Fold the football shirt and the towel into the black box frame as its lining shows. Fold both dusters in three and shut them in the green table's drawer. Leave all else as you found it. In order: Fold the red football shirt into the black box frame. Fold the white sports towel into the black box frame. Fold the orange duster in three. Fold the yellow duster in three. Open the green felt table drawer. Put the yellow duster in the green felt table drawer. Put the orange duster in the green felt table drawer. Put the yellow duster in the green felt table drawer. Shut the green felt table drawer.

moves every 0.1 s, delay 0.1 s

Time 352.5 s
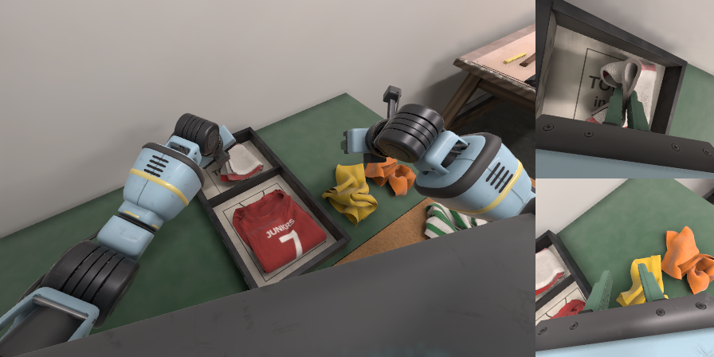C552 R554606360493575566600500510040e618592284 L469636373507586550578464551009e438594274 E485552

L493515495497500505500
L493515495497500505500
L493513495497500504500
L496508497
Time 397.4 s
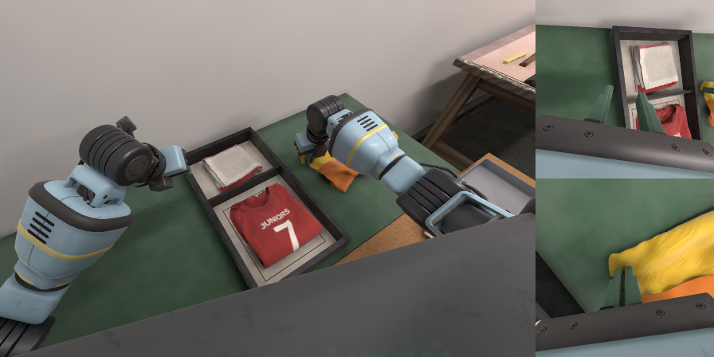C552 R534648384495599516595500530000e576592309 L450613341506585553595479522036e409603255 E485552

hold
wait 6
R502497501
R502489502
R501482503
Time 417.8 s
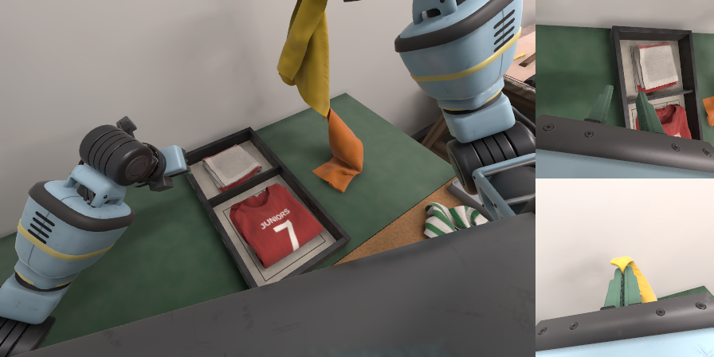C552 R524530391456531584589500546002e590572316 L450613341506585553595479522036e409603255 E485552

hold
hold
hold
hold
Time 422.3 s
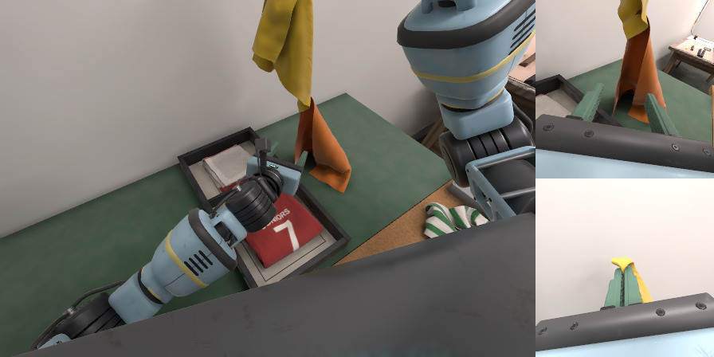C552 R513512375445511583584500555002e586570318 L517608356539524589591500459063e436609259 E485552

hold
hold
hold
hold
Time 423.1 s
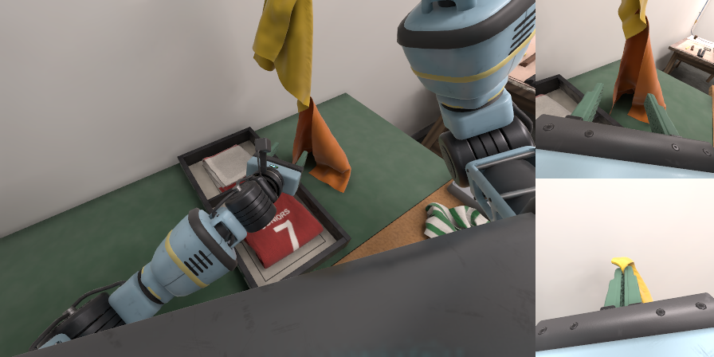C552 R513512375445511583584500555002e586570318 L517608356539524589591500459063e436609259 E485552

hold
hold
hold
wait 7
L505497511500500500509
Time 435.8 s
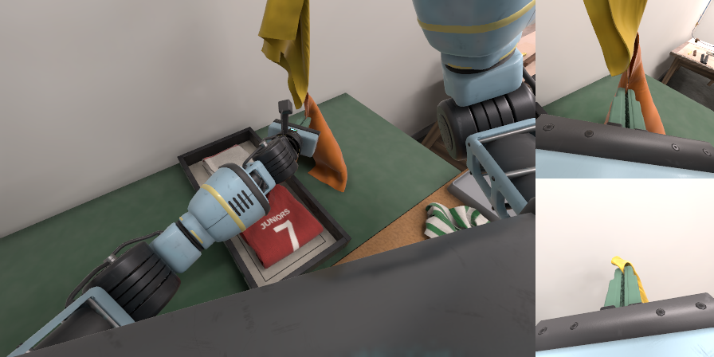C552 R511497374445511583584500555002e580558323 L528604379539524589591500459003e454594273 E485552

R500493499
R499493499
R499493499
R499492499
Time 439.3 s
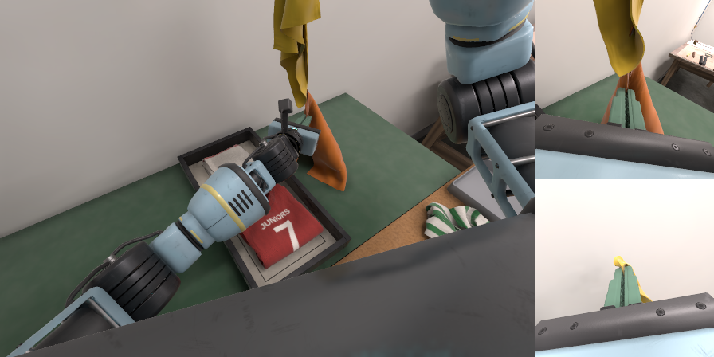C552 R510489373446512583584500555002e577551324 L528602379540522589591500459003e454594273 E485552

R499491499
R499492499
R499491499
R499491499
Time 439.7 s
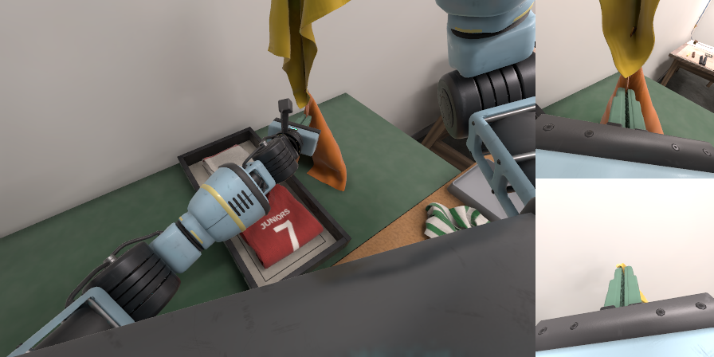C552 R510487373446512583584500555002e576549324 L528602379540522589591500459003e454594273 E485552

R498491499
R498491498
R499490498
R499489499
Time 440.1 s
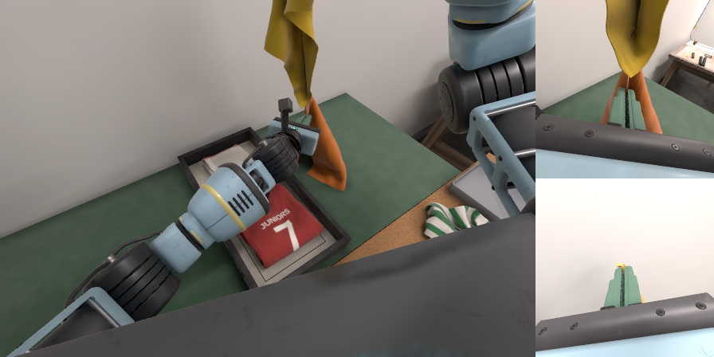C552 R509485373446513583584500555002e575547325 L528602379540522589591500459003e454594273 E485552

R498489499
R498489498
hold
R500501500501500501500 L500500500500500500500
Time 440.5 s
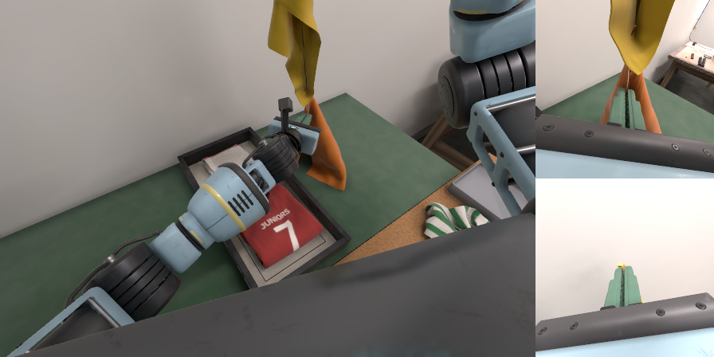C552 R509483373446513583584500555002e574545325 L528601379540521589591500459003e454594273 E485552

R501501500 L500501500
R501498500502499501500
hold
hold
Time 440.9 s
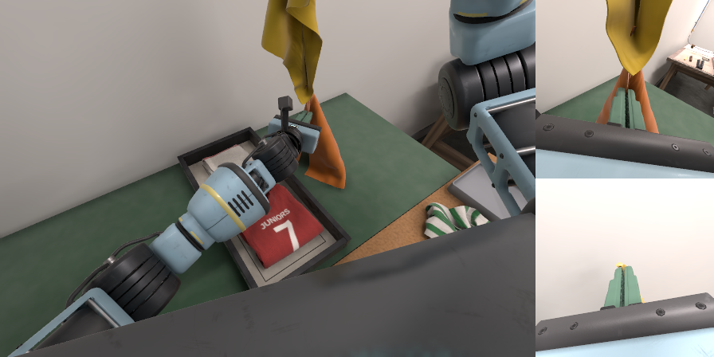C552 R509484373445513583583500555002e575546325 L528599379540519589591500459003e454594273 E485552

hold
hold
hold
hold
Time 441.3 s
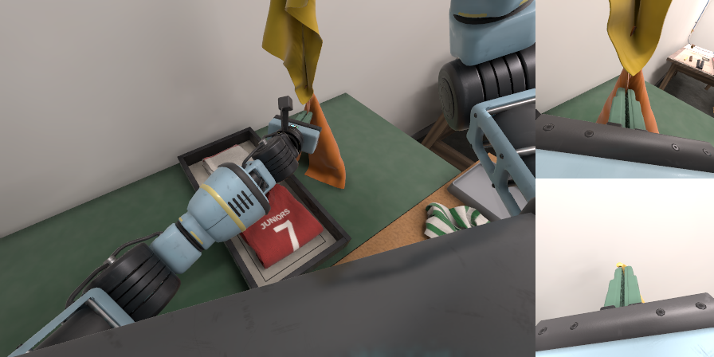C552 R509484373445513583583500555002e575546325 L528599379540519589591500459003e454594273 E485552

hold
hold
hold
hold
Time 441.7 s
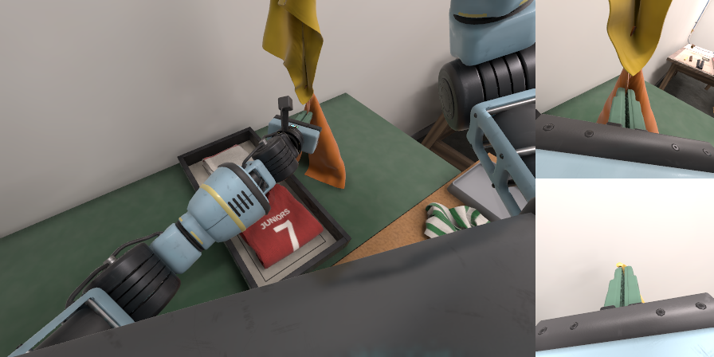C552 R509484373445513583583500555002e575546325 L528599379540519589591500459003e454594273 E485552

hold
hold
hold
hold
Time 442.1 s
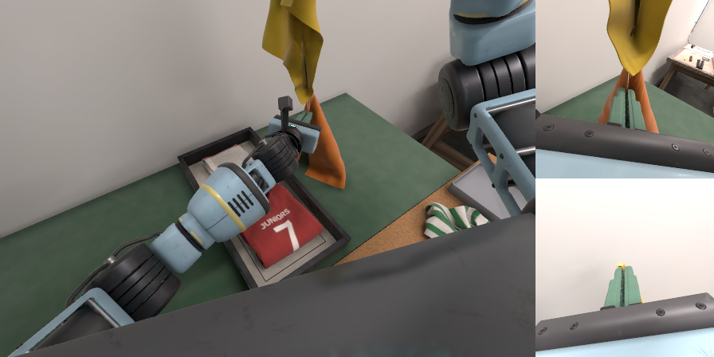C552 R509484373445513583583500555002e575546325 L528599379540519589591500459003e454594273 E485552

hold
hold
hold
hold
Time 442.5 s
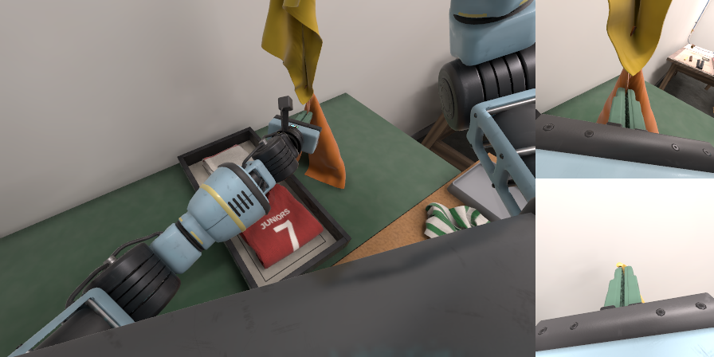C552 R509484373445513583583500555002e575546325 L528599379540519589591500459003e454594273 E485552

hold
hold
hold
hold
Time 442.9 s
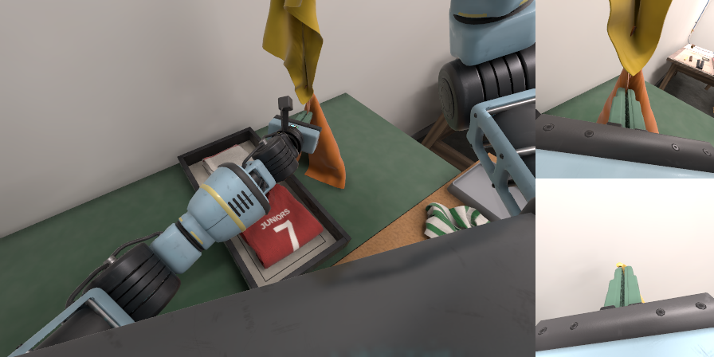C552 R509484373445513583583500555002e575546325 L528599379540519589591500459003e454594273 E485552

hold
hold
hold
hold
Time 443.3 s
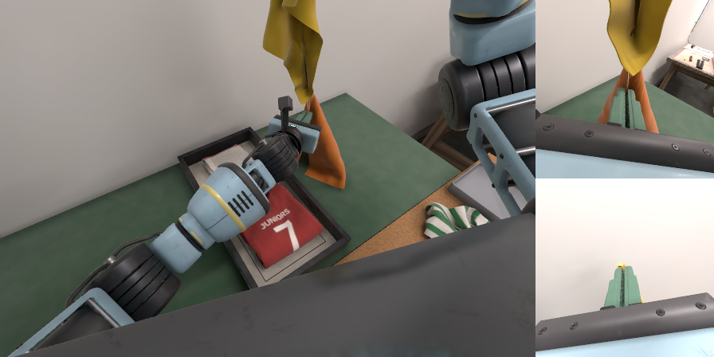C552 R509484373445513583583500555002e575546325 L528599379540519589591500459003e454594273 E485552

hold
hold
hold
hold
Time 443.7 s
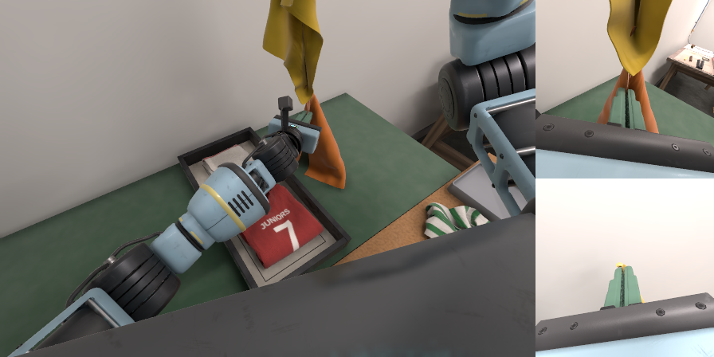C552 R509484373445513583583500555002e575546325 L528599379540519589591500459003e454594273 E485552

hold
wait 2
R500497499502500501500
R500497498503500502500
hold
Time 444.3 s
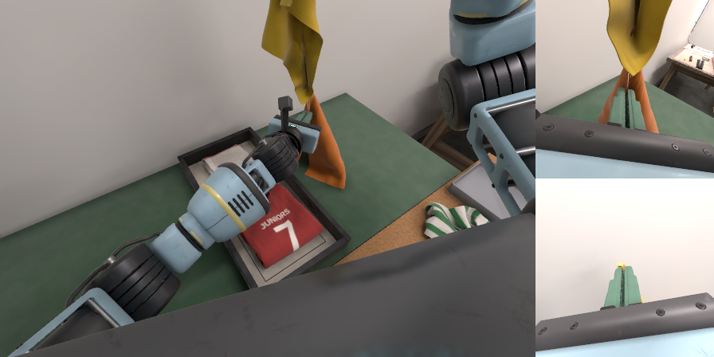C552 R509484373446513583584500555002e575546325 L528599379540519589591500459003e454594273 E485552

hold
hold
hold
hold
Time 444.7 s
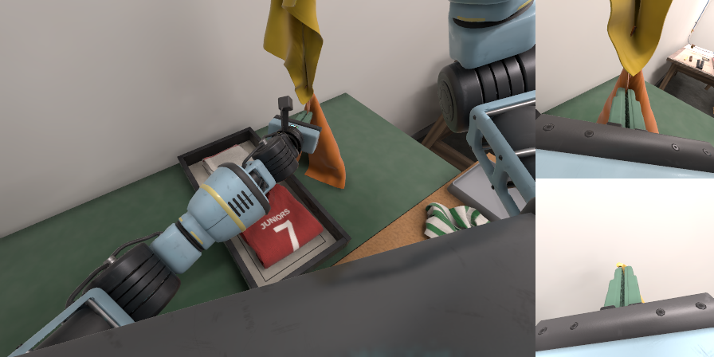C552 R509484372446512583584500555002e575547325 L528599379540519589591500459003e454594273 E485552

hold
hold
hold
hold
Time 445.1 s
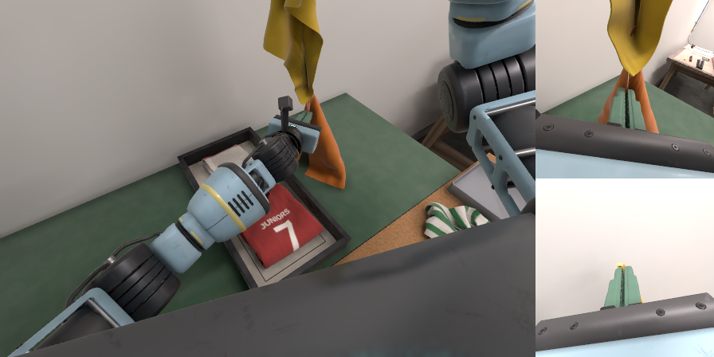C552 R509484372446512583584500555002e575547325 L528599379540519589591500459003e454594273 E485552

hold
hold
hold
hold
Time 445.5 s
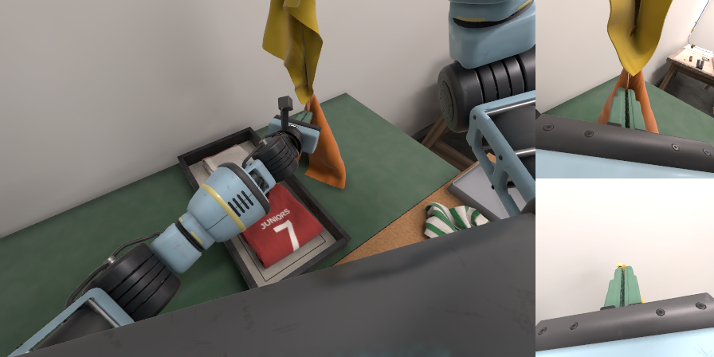C552 R509484372446512583584500555002e575547325 L528599379540519589591500459003e454594273 E485552

hold
hold
hold
hold
hold
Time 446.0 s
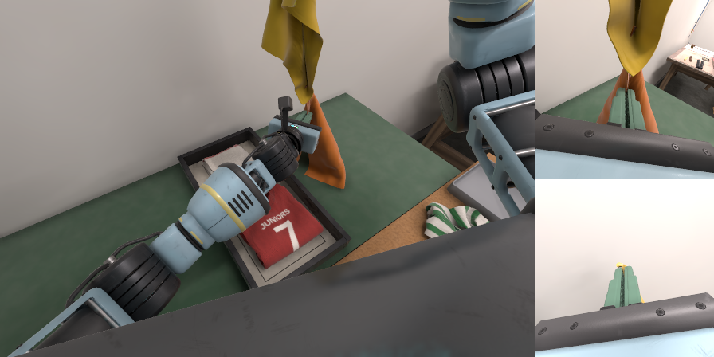C552 R509484372446512583584500555002e575547325 L528599379540519589591500459003e454594273 E485552

hold
hold
hold
hold
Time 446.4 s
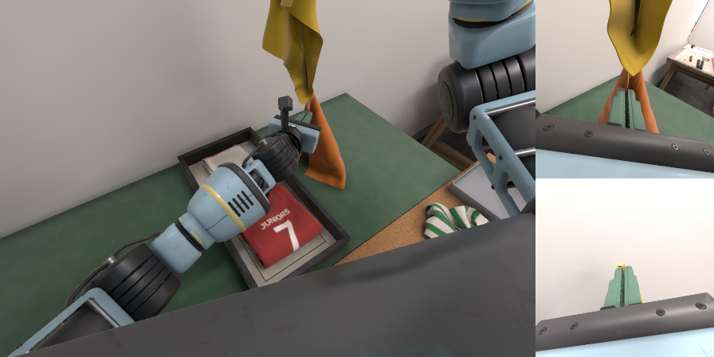C552 R509484372446512583584500555002e575547325 L528599379540519589591500459003e454594273 E485552

hold
hold
hold
hold
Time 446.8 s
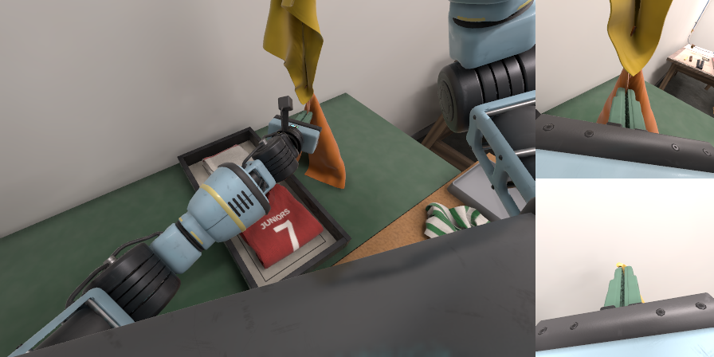C552 R509484372446512583584500555002e575547325 L528599379540519589591500459003e454594273 E485552

hold
hold
hold
hold
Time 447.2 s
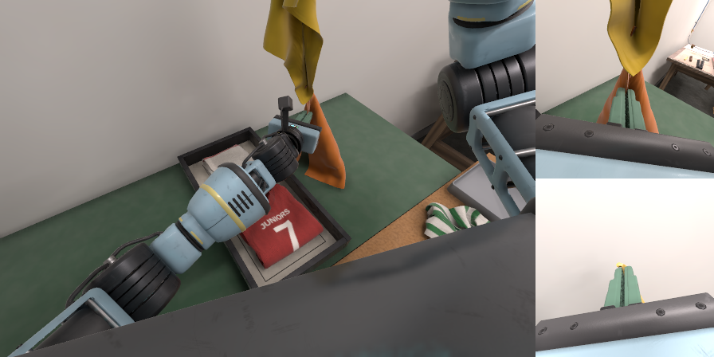C552 R509484372446512583584500555002e575547325 L528599379540519589591500459003e454594273 E485552

hold
hold
hold
hold
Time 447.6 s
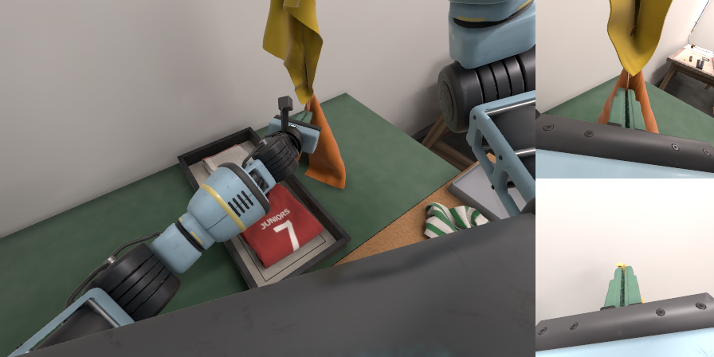C552 R509484372446512583584500555002e575547325 L528599379540519589591500459003e454594273 E485552

hold
hold
R499495500
R499492500
R499491499
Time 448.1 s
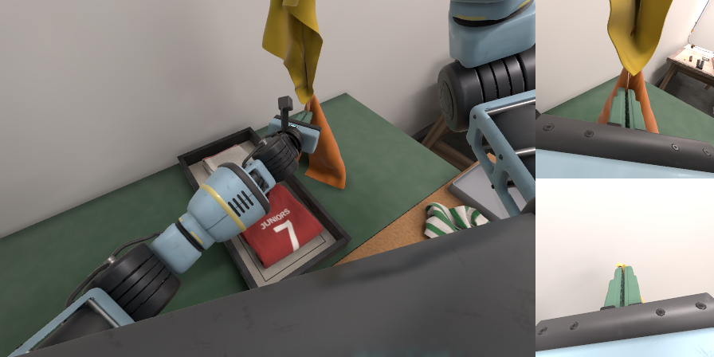C552 R509484373446512583584500555002e575546325 L528599379540519589591500459003e454594273 E485552

R499491498
R498490498
R498490499
R499489499
